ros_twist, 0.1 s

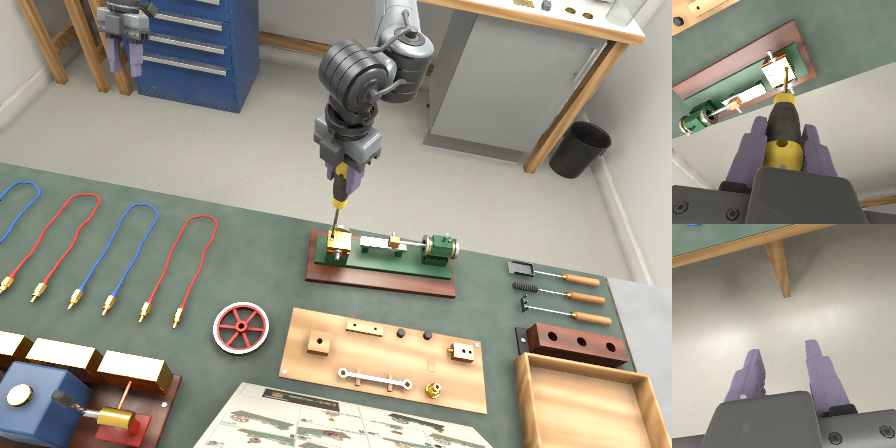R 358 -280 166, 42 0 -91, 0 -100 0, 40. L 654 283 273, -12 7 -99, -51 -86 1, 32. Base. Camera 1140 293 768, -61 -1 -79, -18 98 13

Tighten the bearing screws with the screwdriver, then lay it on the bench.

right_twist: {linear: {x: 0.000, y: 0.000, z: 0.000}, angular: {x: 0.00, y: 0.00, z: 0.00}}
right_gripper: {position: 0.040}
left_twist: {linear: {x: 0.001, y: -0.002, z: -0.010}, angular: {x: 0.00, y: 0.00, z: 0.00}}
left_gripper: {position: 0.022}
cmd_vel: {linear: {x: 0.000, y: 0.000}, angular: {z: 0.00}}
